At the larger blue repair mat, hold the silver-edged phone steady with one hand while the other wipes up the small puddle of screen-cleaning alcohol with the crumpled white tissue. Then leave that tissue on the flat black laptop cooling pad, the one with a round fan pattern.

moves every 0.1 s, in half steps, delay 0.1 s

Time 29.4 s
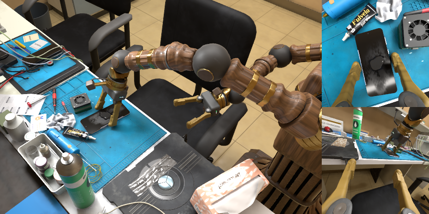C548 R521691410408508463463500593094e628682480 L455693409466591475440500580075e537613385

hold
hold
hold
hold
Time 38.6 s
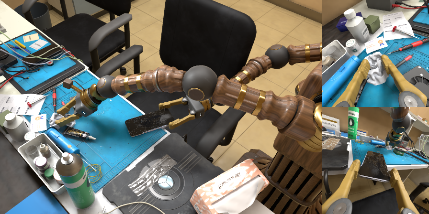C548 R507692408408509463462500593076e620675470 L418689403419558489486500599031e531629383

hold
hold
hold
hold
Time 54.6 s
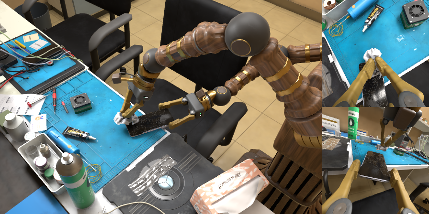C548 R507692408408509463462500593076e620675470 L474682402455587479456499590002e552588377

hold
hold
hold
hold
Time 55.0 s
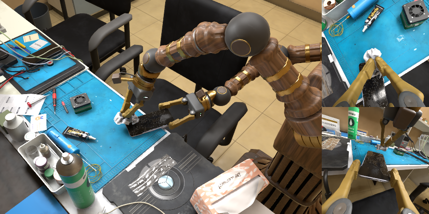C548 R507692408408509463462500593076e620675470 L474682402455587479456499590002e552588377

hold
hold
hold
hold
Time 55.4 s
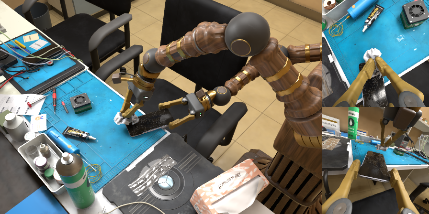C548 R507692408408509463462500593076e620675470 L474682402455587479456499590002e552588377

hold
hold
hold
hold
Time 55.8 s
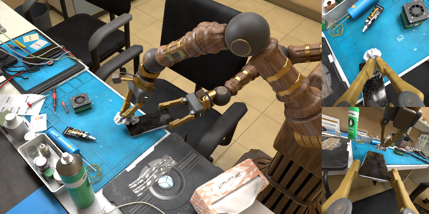C548 R507692408408509463462500593076e620675470 L474682402455587479456499590002e552588377

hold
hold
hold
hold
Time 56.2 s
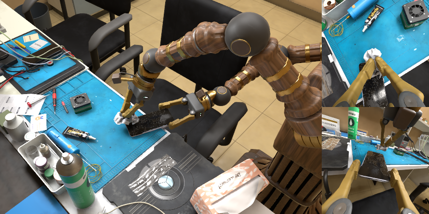C548 R507692408408509463462500593076e620675470 L474682402455587479456499590002e552588377

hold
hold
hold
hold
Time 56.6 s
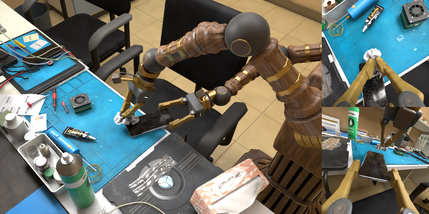C548 R507692408408509463462500593076e620675470 L474682402455587479456499590002e552588377

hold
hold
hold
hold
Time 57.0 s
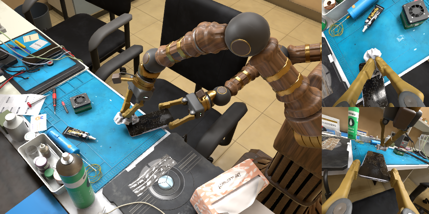C548 R507692408408509463462500593076e620675470 L474682402455587479456499590002e552588377

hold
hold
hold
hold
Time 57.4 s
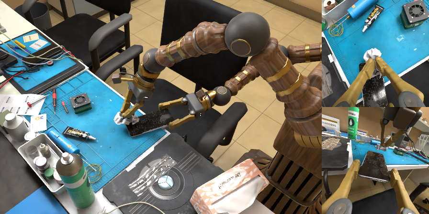C548 R507692408408509463462500593076e620675470 L474682402455587479456499590002e552588377

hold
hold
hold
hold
